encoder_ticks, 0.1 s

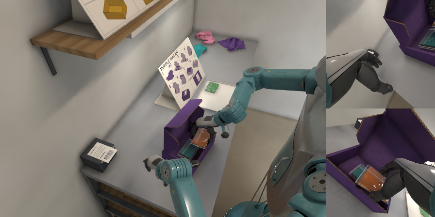R joints 73 20 -86 114 29 -96 90, 456 -22 895, 1 0 -100, 100 -1 1, 64, tips 15 7 125, 21 85 125, 4 87 125. L joints 50 59 -45 114 53 -65 26, 517 264 932, 4 -1 -100, -94 34 -4, 70, tips 15 -5 124, 21 -89 125, 4 -89 125. Torso joints 296. Base. Camera 279 606 1667, 38 -62 -68, -86 -50 -2
2883,2272,1065,3349,2380,954,3071,64,15,7,125,21,85,125,4,87,125,2620,2716,1536,3346,2655,1306,2348,70,15,-5,124,21,-89,125,4,-89,125,296,0,0,2048

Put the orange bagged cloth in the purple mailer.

2876,2198,1072,3204,2367,986,3064,63,15,8,125,21,85,125,4,88,125,2621,2716,1537,3347,2655,1306,2348,70,15,-4,124,21,-88,125,4,-89,125,296,0,0,2048
